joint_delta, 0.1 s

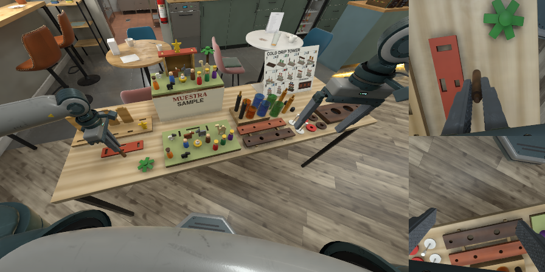R joints 91 65 -74 122 100 -104 59, 479 -351 281, 0 0 -100, 0 100 0, 128. L joints 70 82 -82 126 -98 82 -24, 420 449 103, 0 -1 -100, -93 -37 1, 15. Torso joints 660. Base. Camera 127 9 638, 60 7 -80, 11 -99 0

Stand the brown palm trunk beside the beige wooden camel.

R498500499500498502499500 L531407510433513542520485 T502 B500500500
